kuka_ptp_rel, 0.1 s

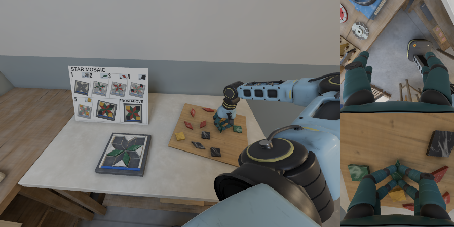R joints 46 104 -75 98 97 -61 -50, 308 -566 892, -1 0 -100, 72 69 0, 3, tips 19 -9 129, 19 10 129, -19 9 130, -19 -9 129. L joints 24 112 -10 110 -66 98 -75, 353 440 1158, 0 0 -100, 0 -100 0, 112, tips 19 66 131, 19 -66 131, -19 -66 131, -19 66 131. Torso joints 738. Base. Head -40 44. Camera 115 -53 1442, 55 -46 -70, -64 -77 0

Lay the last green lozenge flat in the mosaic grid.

R: PTP_REL {A1 0.51, A2 0.72, A3 1.45, A4 1.30, A5 -0.03, A6 -1.87, A7 0.38}
R: GRIP(0.0)
